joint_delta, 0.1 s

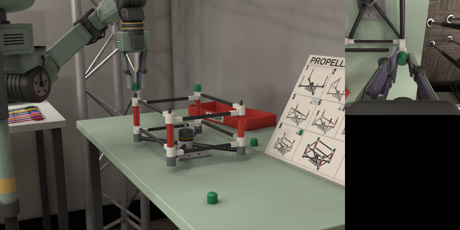R joints -32 113 59 123 -126 -100 2, 477 -204 193, 0 0 -100, -97 22 0, 20. Torso joints 579. Base. Camera -239 -1395 389, 57 80 -21, 81 -58 -3

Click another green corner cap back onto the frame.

R496489510515513507499480 B500500500
